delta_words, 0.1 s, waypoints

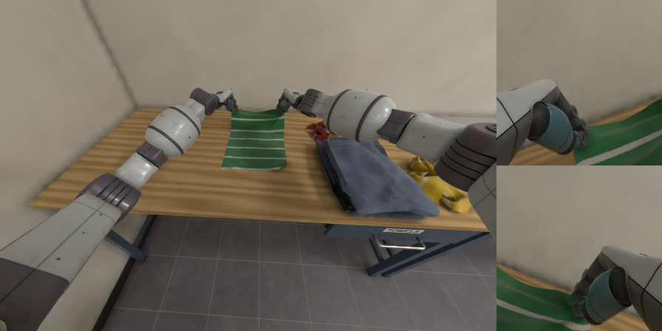R 164 403 813, -28 84 47, 5 -47 88, 0, tips 19 48 153, 30 63 155, 6 60 154. L -73 408 825, 34 84 43, -5 47 -88, 0, tips 22 -50 154, 32 -60 154, 6 -60 155. Base. Head 5 45. Camera 1325, 0 71 71, 100 0 0

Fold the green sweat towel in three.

R left 1 near 1t506529488i499480491m501492496 L right 1 down 1 near 1 tipaway 0 open 1t503468486i496518492m500509495 B500500500
